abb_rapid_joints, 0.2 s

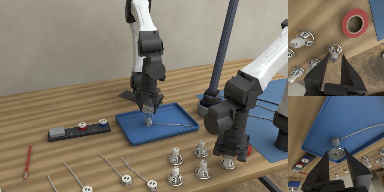R joints 45 -18 131 53 98 27, 210 -160 65, 26 5 -96, -29 96 -3, 49. L joints 27 2 121 57 91 38, 258 173 40, 1 1 -100, -20 98 1, 39. Camera 1015 349 643, -73 -48 -48, -55 83 0
T_ROB_R: MoveAbsJ [44.6,-17.8,131.3,53.3,98.5,26.5], vmax, fine, tool0;
T_ROB_R: g_MoveTo 48.7;
T_ROB_L: MoveAbsJ [26.5,2.2,121.0,56.7,90.6,37.9], vmax, fine, tool0;
T_ROB_L: g_MoveTo 38.6;

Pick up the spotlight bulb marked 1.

T_ROB_R: g_MoveTo 44.0;
T_ROB_L: MoveAbsJ [26.5,2.2,121.0,56.6,90.5,37.8], vmax, fine, tool0;
T_ROB_L: g_MoveTo 31.6;
